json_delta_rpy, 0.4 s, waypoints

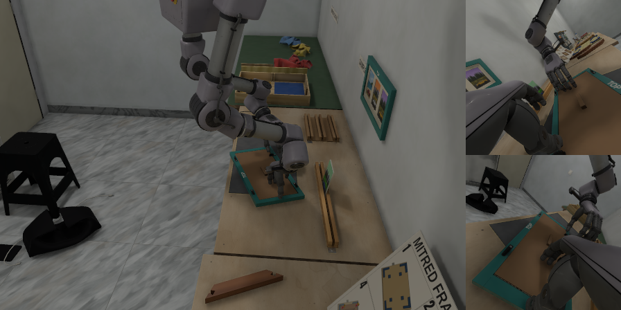R 214 -120 29, 0 0 -100, 19 98 0, 71, tips 16 4 124, 24 90 126, 5 90 125, -15 90 122, -37 89 109. L 307 65 66, 5 -42 -91, -10 90 -42, 64, tips 23 -11 125, 24 -89 125, 5 -89 125, -15 -89 122, -37 -89 109. Base. Camera -371 -1070 849, 34 78 -53, 92 -40 0

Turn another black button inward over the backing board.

{"right": {"position": {"x": -1.9, "y": 0.0, "z": -11.2}, "rotation": {"roll": 0.1, "pitch": -0.3, "yaw": 0.3}, "grip": 0.69, "thumb": {"thumb_x": -6.9, "thumb_y": 5.5, "thumb_z": 0.0}, "index": {"index_x": 0.0, "index_y": -0.9, "index_z": -0.7}, "middle": {"middle_x": 0.0, "middle_y": 1.4, "middle_z": 1.6}, "ring": {"ring_x": -0.5, "ring_y": 0.7, "ring_z": 0.0}, "little": {"little_x": -0.5, "little_y": 0.8, "little_z": -0.4}}, "left": {"position": {"x": -80.4, "y": 19.1, "z": 7.5}, "rotation": {"roll": -0.1, "pitch": 0.3, "yaw": 0.8}, "grip": 0.73, "thumb": {"thumb_x": -7.5, "thumb_y": 6.5, "thumb_z": -1.0}, "index": {"index_x": 0.0, "index_y": 0.4, "index_z": 0.0}, "middle": {"middle_x": 0.0, "middle_y": -0.2, "middle_z": 0.0}, "ring": {"ring_x": -0.1, "ring_y": -0.2, "ring_z": 0.0}, "little": {"little_x": -0.3, "little_y": 0.0, "little_z": 0.0}}}
